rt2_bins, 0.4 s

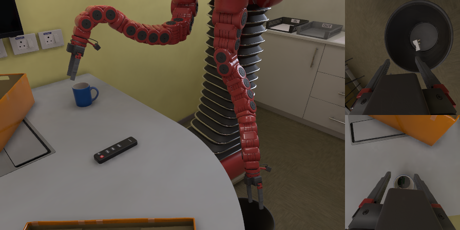R 780 -106 906, 42 4 -91, -6 -100 -7, 66. L 223 574 366, 14 43 -89, -22 -86 -45, 72. Camera 1008 1027 1344, -48 -71 -52, -83 56 0

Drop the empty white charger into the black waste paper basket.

0 128 128 128 128 128 128 45 133 141 150 128 128 128 24
